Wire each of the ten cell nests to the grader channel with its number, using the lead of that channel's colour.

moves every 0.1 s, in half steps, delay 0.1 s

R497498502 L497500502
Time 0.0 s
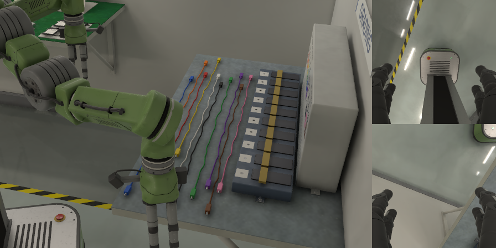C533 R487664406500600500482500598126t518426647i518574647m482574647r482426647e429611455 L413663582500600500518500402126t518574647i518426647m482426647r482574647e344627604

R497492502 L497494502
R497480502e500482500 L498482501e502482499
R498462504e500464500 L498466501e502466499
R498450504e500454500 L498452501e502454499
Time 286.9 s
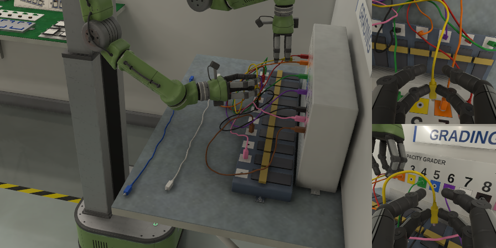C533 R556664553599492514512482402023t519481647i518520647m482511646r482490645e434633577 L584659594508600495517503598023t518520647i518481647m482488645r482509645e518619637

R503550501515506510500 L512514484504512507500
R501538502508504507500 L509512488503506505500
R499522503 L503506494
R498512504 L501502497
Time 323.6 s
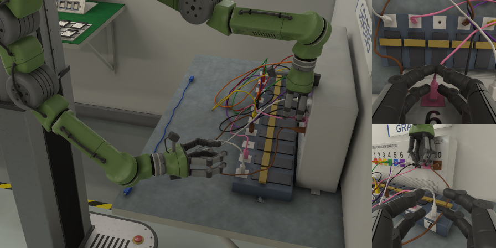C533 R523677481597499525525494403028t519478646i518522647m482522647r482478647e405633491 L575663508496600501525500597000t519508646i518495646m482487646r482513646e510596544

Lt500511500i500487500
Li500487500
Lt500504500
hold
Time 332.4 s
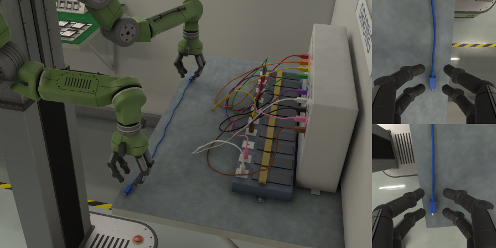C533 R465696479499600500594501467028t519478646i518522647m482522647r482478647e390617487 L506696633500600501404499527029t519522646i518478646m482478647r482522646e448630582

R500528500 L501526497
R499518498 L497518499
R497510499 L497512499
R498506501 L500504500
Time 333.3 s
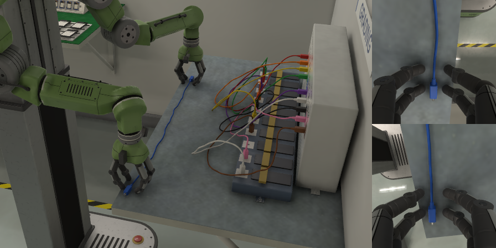C533 R465701479500600499593500464028t519478646i518522646m482522647r482478647e391619487 L507701633500600501404500527028t519522646i518478646m482478646r482522646e449632582

Rt500504500m500495500
Rt500504500i500495500m500494500r500505500 Lt500495500i500504500m500505500r500496500
Rt500504500i500495500m500494500r500505500 Lt500495500i500504501m500505500r500496501
Rt500504501i500494500m500494500r500505500 Lt500494500i500504501m500505500r500496501
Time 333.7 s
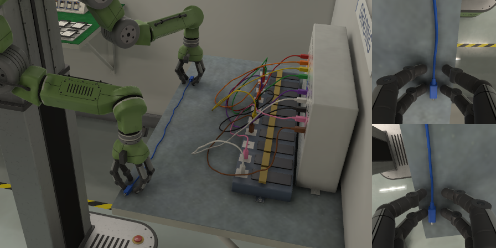C533 R466701479500600499593500464021t519483646i518519647m482517647r482482647e392619487 L507701633500600501404499527021t519519647i518482646m482482647r482518646e449632582

Rt500504501m500494500r500505500 Lt500494499i500505500m500505500r500495500
Rt500505500i500493499m500494500r500505500 Lt500494500i500505500m500505500r500494500
R496504500t500506499i500493499m500499499r500501499 Lt500495500i500505500m500505500r500497500
Rt500506499i500493499 Lt500495500i500506500m500500499r500499500
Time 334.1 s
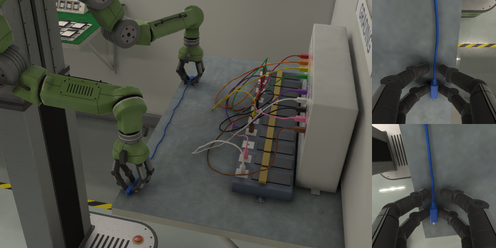C533 R466701479500600500593500464012t519488647i518516647m482512648r482486647e391619487 L507701633500600501404500527011t519512647i518486647m482487647r482514647e449632582

Rt500505500i500495500r500500499 Lt500495500i500506500m500500499r500499499
Rt500504500i500495500 Lt500495500i500506500
Rt500505500i500495500m500499500 Lt500495500i500506500
Rt500505500i500494500 Lt500494499i500507499
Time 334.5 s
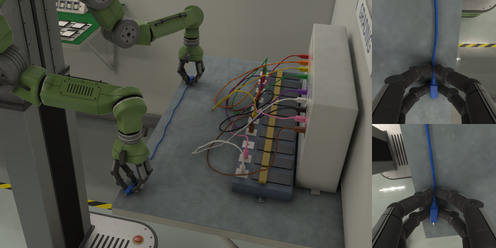C533 R466701479500600500593500464001t519494647i518510647m482513647r482486647e392619487 L507701633500600501404500527001t519506647i518489647m482486647r482514647e449632582

Rt500506500i500493500 Li500508499
Rt500502499i500492499 Lt500490496i500514494m500511496r500489496
Rt500519490i500474486m500476489r500523490 Lt500475484i500536477m500533481r500466481
Rt499533477i500456466m500457471r500542472 Lt500462470i500551455m500548461r500452461
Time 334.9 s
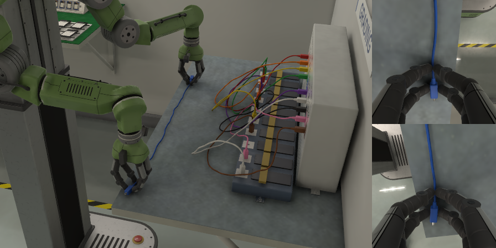C533 R466701479500600500593500464000t519495649i518509649m482513647r482486647e391619487 L507701633500600501404500527000t519505648i518490648m482487647r482513647e449632582

Rt499543464i500446446m500448453r500552454 Lt500459465i500555446m500551453r500449453
R494502501r500551455 L496500500t500461467i500554448m500550455r500449454
R494498501i500447447 L497494499t500464469i500551451r500450455
Rt499541466i500447448
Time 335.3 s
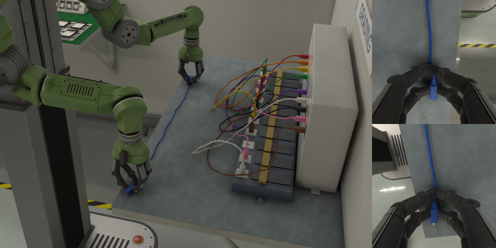C533 R466701479500600500593500464000t519497647i518508647m482511646r482489645e391619487 L507701633500600501404500527000t519501645i518493646m482489645r482511645e449632582

hold
hold
hold
hold
L502500499
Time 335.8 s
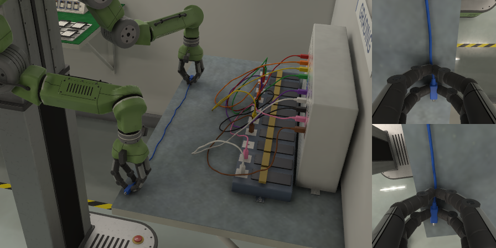C533 R465701479500600499593500465000t519496647i518508647m482511646r482489645e391619487 L507701633500600501404499527000t519501645i518493646m482489645r482511645e449632582

L501500497
hold
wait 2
Lt500493493i500523485
Lt500519501i500488500
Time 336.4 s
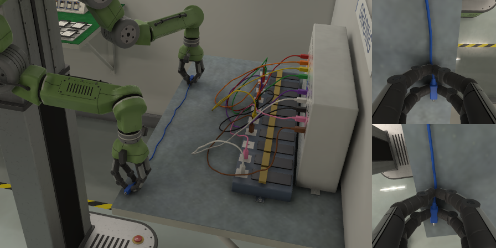C533 R465701479500600499593500464000t519496647i518508647m482511646r482489645e391619487 L507701632500600501404500527000t519501645i518493646m482489645r482511645e449632582

hold
hold
hold
hold
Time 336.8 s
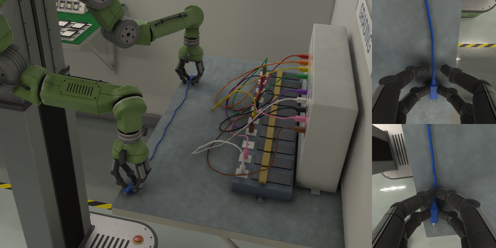C533 R465701479500600499593500464000t519496647i518508647m482511646r482489645e391619487 L507701632500600501404499527020t519519646i518483646m482489645r482511645e449632582

hold
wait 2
Rt500512490i500475483
Rt500484500i500511499
hold
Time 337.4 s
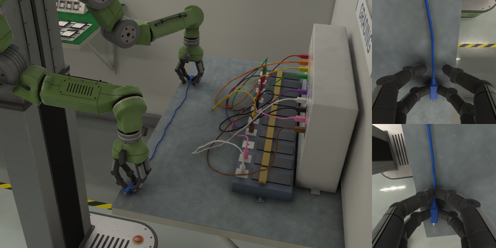C533 R465701479500600499593500465000t519494647i518508647m482511646r482489645e391619487 L507701632500600501404500527023t519520646i518481646m482489645r482511645e449632582

Ri500512501
hold
hold
hold
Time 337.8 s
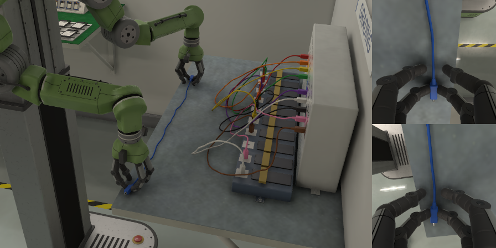C533 R465701479500600499593500464023t519481647i518519647m482511646r482489645e391619487 L507701632500600501404500527023t519520646i518481646m482489645r482511645e449632582

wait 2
R500486500e497508499 L501488497
R503470501e493512499 L500472496e499500498
R508448502e496510498 L505446493e499484498
R513428502e505506497 L510426490e504478502
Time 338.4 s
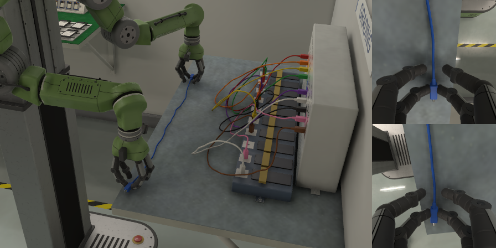C533 R466698479500600499593500465023t519481647i518519647m482511646r482489645e390620487 L507698632500600501404500527023t519520646i518481646m482489645r482511645e448632582

R522414499e517510497 L518412487
R527408499e530516497 L523408487
R529408498e537506497 L525408488e511482507
R526416497 L524416489
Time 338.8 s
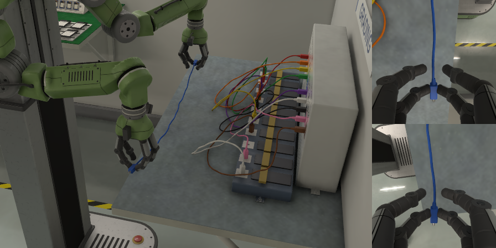C533 R470680480500600499593500465023t519480647i518519647m482511646r482489645e393622486 L511680629500600502404500527023t519520646i518481646m482489645r482511645e450626582

R520440498 L517440493
R511466499 L509464495
R503486498 L503484498
R499494498
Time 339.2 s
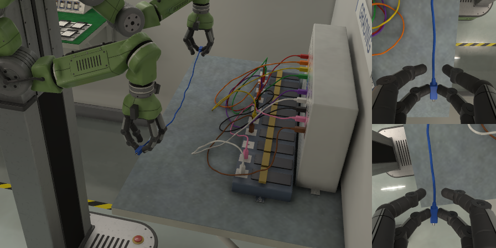C533 R474667479500600499594500465023t519480647i518519647m482511646r482489645e399620485 L515667628500600502404499527023t519520646i518481646m482489645r482511645e453623584

hold
hold
hold
hold
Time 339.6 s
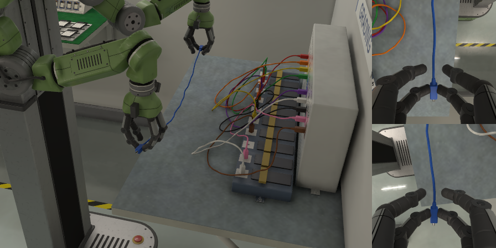C533 R474666479500600499593500464023t519480647i518519647m482511646r482489645e399620485 L515667628500600501404499527023t519520646i518481646m482489645r482511645e453622585

hold
hold
hold
hold
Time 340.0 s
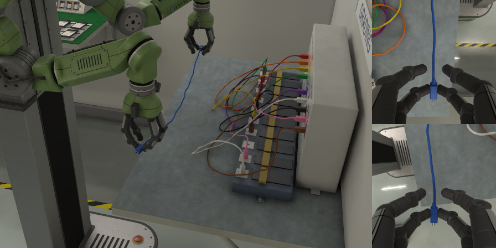C533 R474666479500600499593500465023t519480647i518519647m482511646r482489645e399620485 L515667628500600501404499527023t519520646i518481646m482489645r482511645e453622585

hold
hold
hold
B501504500
B502513500
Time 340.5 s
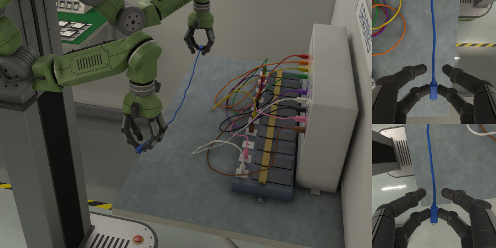C533 R474666479500600499593500465023t519480647i518519647m482511646r482489645e399620485 L515667628500600501404499527023t519520646i518481646m482489645r482511645e453622585

B504525500
B505536500
B507545500
B508552500
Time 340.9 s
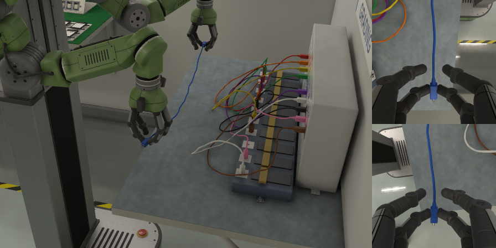C533 R478667489500600500593500464023t519480647i518519647m482511646r482489645e403620494 L519666638500600502404500527023t519520646i518481646m482489645r482511645e457622594

B509556500
B509555500
B508553500
B507548500
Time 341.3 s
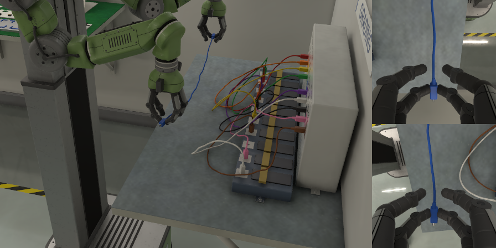C533 R489666513499600499593500465023t519480647i518519647m482511646r482489645e413620516 L530667661500600501404499527023t519520646i518481646m482489645r482511645e467622615

B506540500
B505530501
B503520501
hold
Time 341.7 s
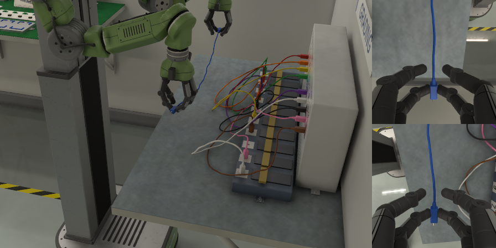C533 R495666528499600499594500465023t519480647i518519647m482511646r482489645e420620532 L536667677500600501404499527023t519520646i518481646m482489645r482511645e474622631

Le497494499
hold
hold
L499500503
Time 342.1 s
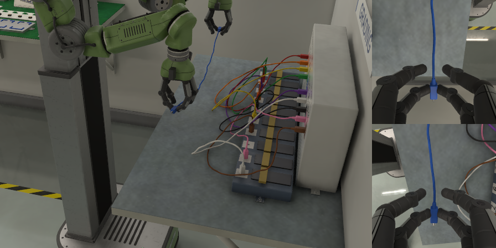C533 R495667527500600500594500465023t519480647i518519647m482511646r482489645e421620534 L536666676500600502404500527023t519520646i518481646m482489645r482511645e474622633

hold
hold
hold
hold
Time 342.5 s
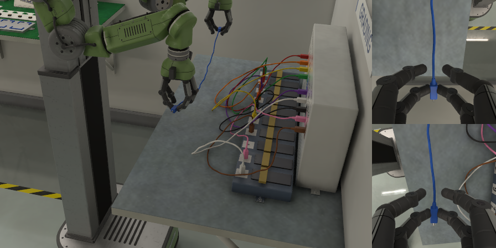C533 R496666528500600499594500465023t519480647i518519647m482511646r482489645e421620534 L536667677500600501404499527023t519520646i518481646m482489645r482511645e474622633

hold
R503496498 L502494492
R513492499 L512492489
R529488498 L531488482
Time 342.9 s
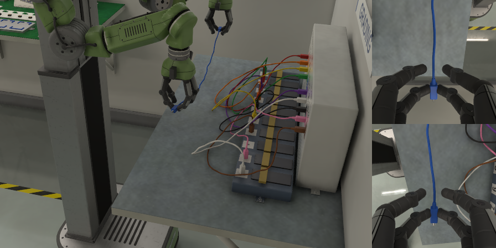C533 R496666528500600499594500465023t519480647i518519647m482511646r482489645e421620534 L537666676500600501404500527023t519520646i518481646m482489645r482511645e474622633

R545486495 L551486473
R564486487501502497500 L574484465500506500500
R578484479503504494500 L592482459501512497500
R587484471508508486500 L603480458500520496500
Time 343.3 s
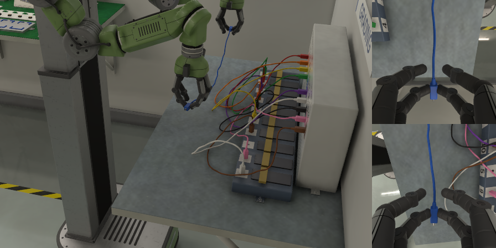C533 R507663526501600500593499464023t519480647i518519647m482511646r482489645e431620533 L549663670500600502404499530023t519520646i518481646m482489645r482511645e481619635

R591484469516508479500 L604482457500526496500
R592484468525508472500 L600480457501528495500
R596482466533506465500 L593480461501530495500
R596482466537504460500e527506487 L581480465501528495500e567488501
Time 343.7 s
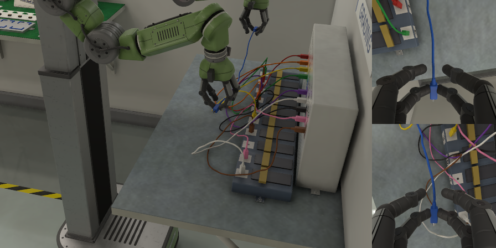C533 R528660521516598514590491458023t519480647i518519647m482511646r482489645e445621532 L572660661502600502412501547023t519520646i518481646m482489645r482511645e497615638

R594484467538502458500e516496488 L573480466500528496500e559490499
R587484471537500456500 L558482460500528496500
R577486474539500455500 L544484452501530495500
R554490481539504455500 L526488437501532495500
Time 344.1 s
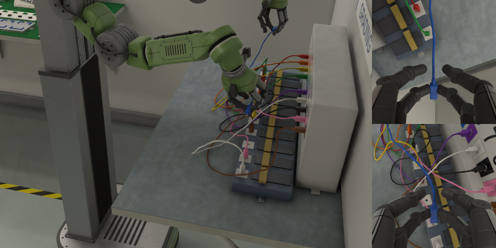C533 R549656515543581540585478453023t519480647i518520647m482511646r482489645e454620526 L587656653505600502423502564023t519520646i518481646m482489645r482511645e510612637

R530494488537508456500 L512490420501534493500
R505500497537512456500 L491494404501536493500
R487502505535516457500 L478496393501538493500
R476504511535522460500 L470498386501540493500
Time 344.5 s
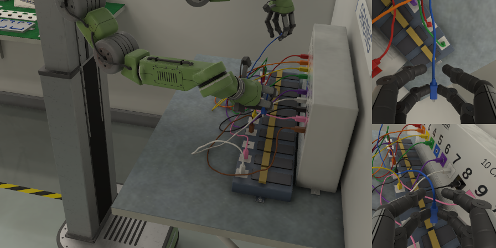C533 R556655514567550555573468440023t519480647i518520647m482511646r482489645e453625524 L589655635510600501443504582023t519520646i518481646m482489645r482511645e510613631

R475506512536524461500 L470502383501542495500
R476506511532526463500 L470502383500544496500
R479506512530528467500 L471502381499544498500
R477506513527530471500e473508522 L471502381499542498500e491510464
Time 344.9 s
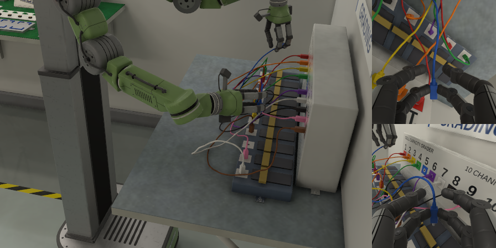C533 R552655516585516549552468421023t519480647i518520647m482511646r482489645e442630533 L583655609514599499472505596023t519520646i518481646m482489645r482511645e503616623

R477506513525530474500 L472502382500542500500
R478506515523530480500 L472502387500542500500
R478510515521528484500 L475502392500540500500
R484518512519526489500 L481506405502534503500
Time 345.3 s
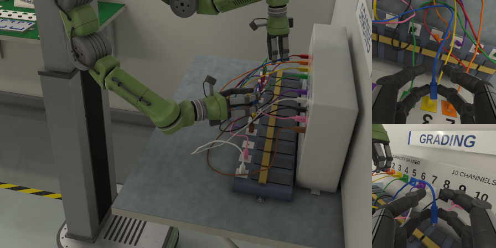C533 R548656517595494530528477407023t519480647i518520647m482511646r482489645e432630540 L578656584513599496503504600023t519520646i518481646m482489645r482511645e501617615

R489532509517524497500 L489508421503528505500
R494546506516522504500 L500512440502524508500
R499556503514518508500 L509518456503518510500
R504562502511514512500 L514520469506512510500
